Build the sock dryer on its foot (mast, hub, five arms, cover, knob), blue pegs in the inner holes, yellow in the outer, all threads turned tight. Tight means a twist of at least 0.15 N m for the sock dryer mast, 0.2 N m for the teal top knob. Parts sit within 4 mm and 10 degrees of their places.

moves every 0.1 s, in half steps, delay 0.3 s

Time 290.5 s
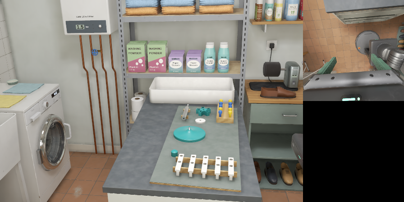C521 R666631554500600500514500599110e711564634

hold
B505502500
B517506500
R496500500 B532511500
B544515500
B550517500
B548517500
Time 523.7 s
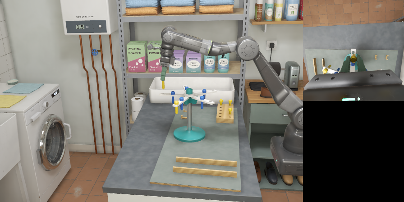C521 R509634655483599502511500599019e607590627

hold
hold
hold
R504498500
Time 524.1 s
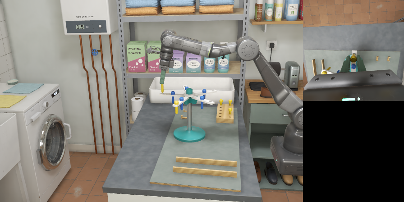C521 R509637654483598502511500599019e607590627

R506498501
hold
hold
hold
R503500501
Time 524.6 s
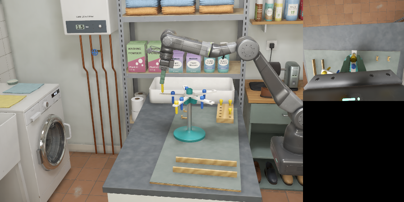C521 R509637655483599502511500599019e607590627

R506502501498500501500
R506506501
R503508501
R502522499
R503536501
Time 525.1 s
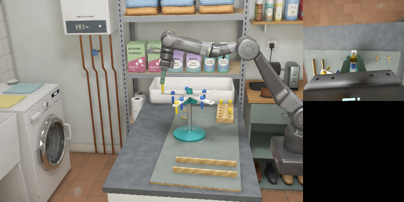C521 R509638655483598501511501599019e608590627

R503544501
R503546501
R502538499
R502524499
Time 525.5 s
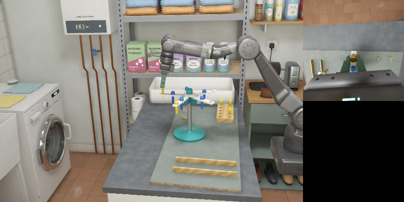C521 R509644655483598501511501599019e608589627

R503510498
hold
hold
R503498501
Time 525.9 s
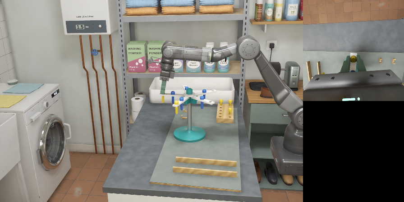C521 R509651655483598501511501599019e608589627

R503498501500500500518
hold
hold
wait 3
R502494499
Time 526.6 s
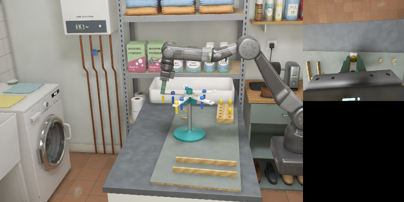C521 R509651655482598501511501599023e608589627

R502472499
R508450502
R545444517500506500500
R586450534500512500500
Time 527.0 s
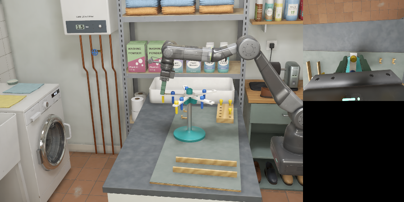C521 R509650655483598501511501599037e608589627

R610464545500516500500
R615482546500518500500
R613504546500518500500
R613520546502516499500
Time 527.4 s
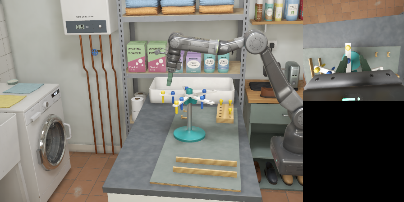C521 R518641659482598502516501599037e617583628

R609540543501516497500
R603554542499518498500
R600560540500518500500
R600562540502516499500
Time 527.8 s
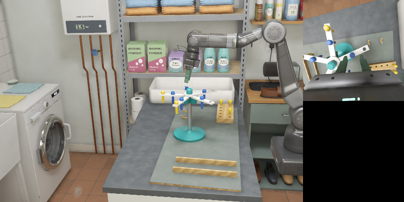C521 R542641669482598504528501596037e637572629

R601562539502516499500
R599564538502518499500
R599562538502518499500
R600564540502516499500
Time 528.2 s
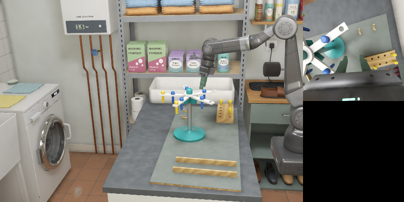C521 R567655679484598506541501591037e650568629

R600564540500516500500
R597564539499516498500
R590564536501516497500
R580564531502514499500
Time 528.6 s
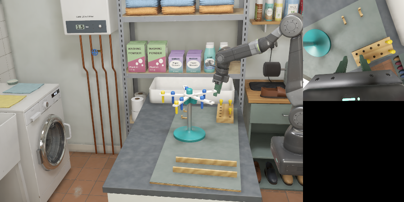C521 R588669688485598509553500585037e657566629

R551558518502508499500
R520548506
R503528501
hold
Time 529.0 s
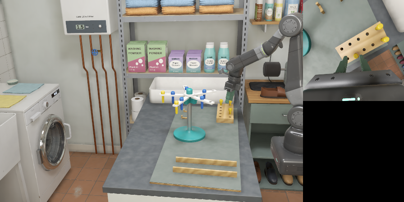C521 R606683695486598510561501579037e659566633

hold
hold
hold
hold
R497500499
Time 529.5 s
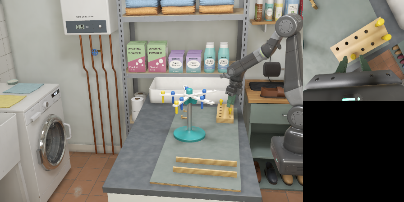C521 R607688695487599511562500579037e656567636

hold
R499500498
hold
hold
R501512497
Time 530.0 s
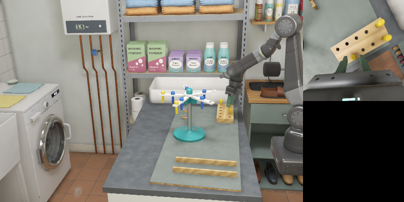C521 R606689695487599511562500579037e656567636

R501528497
R501532497500502500500
R502526499
R502514499
hold
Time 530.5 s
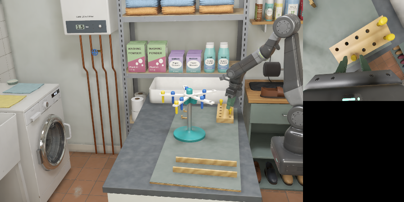C521 R606692695487599511562500579037e654568637

hold
R501500497500500500463
hold
hold
hold
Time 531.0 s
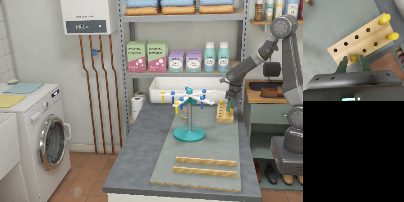C521 R607695695487598511562500578037e652569639

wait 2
R502496499
R502484499
R500468500
R499448498
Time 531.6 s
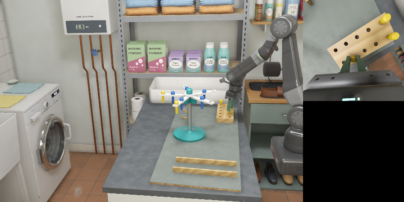C521 R606695695487599511562500578019e652569639

R496432490500496500500
R483422466500488500500
R468418440500480500500
R457418423500476500500
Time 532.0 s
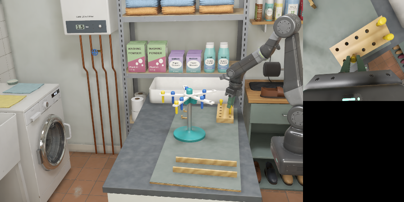C521 R606689695487599511562500578019e656567636

R456424417500474500500
R453428416498472501500
R453428416498472501500
R452428414498472501500
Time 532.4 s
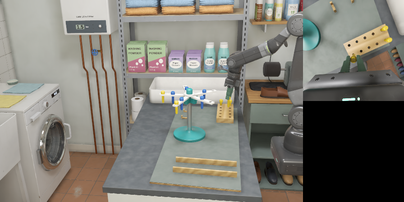C521 R600672684486598510552499585019e666565625

R451430413500472500500
R450436411500472500500
R449442409498472501500
R447448406497472499500
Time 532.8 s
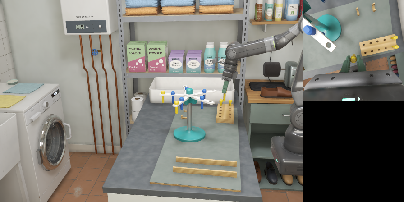C521 R591656666484598506534499594019e675564620

R446452404497472499500
R445456403498472501500
R446458401500472500500
R448464405500472500500
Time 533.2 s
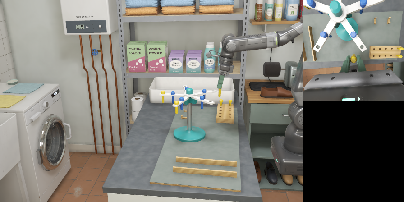C521 R580643647483598503514499599019e676564619

R452476414498476501500
R469504446498484501500
R487528480
R498524497
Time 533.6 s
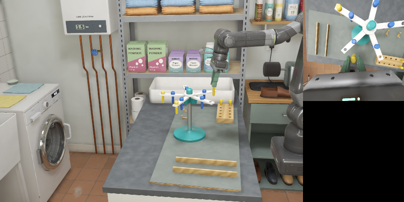C521 R569634626483599500493499600019e670564618

hold
hold
hold
hold
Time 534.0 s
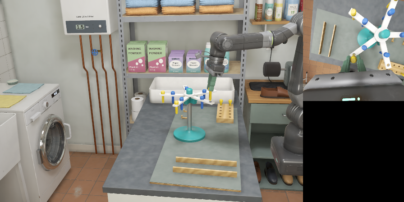C521 R564637619483598498486500599019e666565617

hold
R501500502
hold
R503500501
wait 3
R501500502497500499500
R504504502
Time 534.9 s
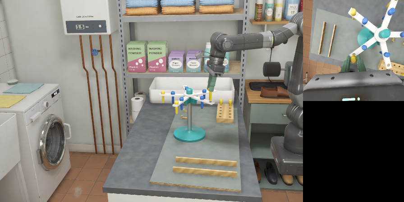C521 R565637619483598498486500599019e666564617

R503508501
R503508501
R500510500
R501512502
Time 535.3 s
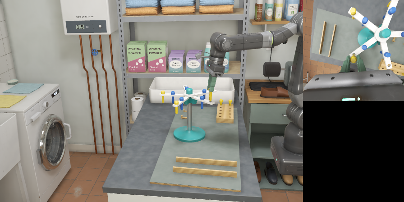C521 R565638619483599497486501599019e666564617

R503512501
R503510501
R500510500
R500510500
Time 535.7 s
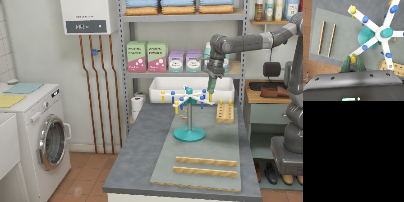C521 R565640620483599497486501599019e665565617

R502512499
R503512501
R501510502
R500510500
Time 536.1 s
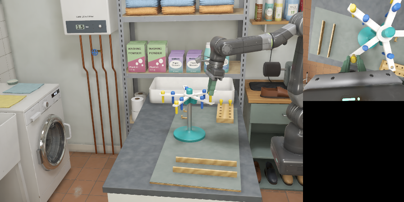C521 R565642619483598497486501599019e665565617

R500510500
R502510499
R503512501
R503512501
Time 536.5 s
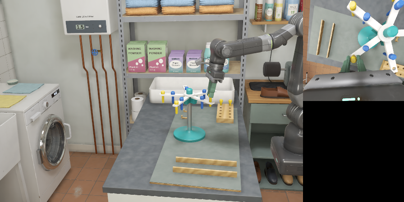C521 R565645619483598497486501599019e664565617

R500510500
R500510500
R503510501
R503510501
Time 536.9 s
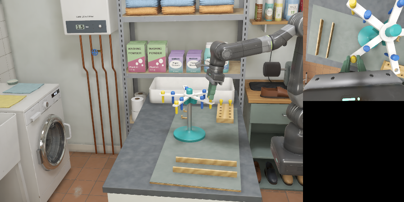C521 R565648619483599497486501599019e664565617

R500510500
R500510500
hold
hold
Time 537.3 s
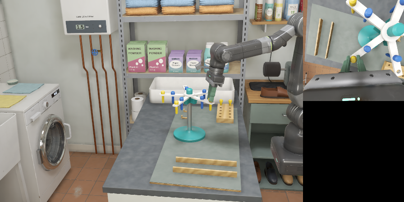C521 R565650619483599497486501599019e663565617

R503500501500500500518
hold
hold
hold
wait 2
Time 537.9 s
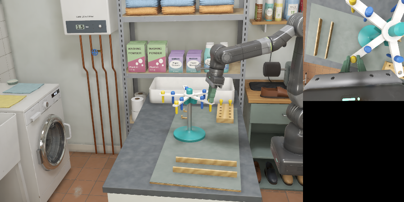C521 R565651619483598497486501599019e663565617

hold
R500482500
R500458500
R510446527500506500500
R523450568500516500500
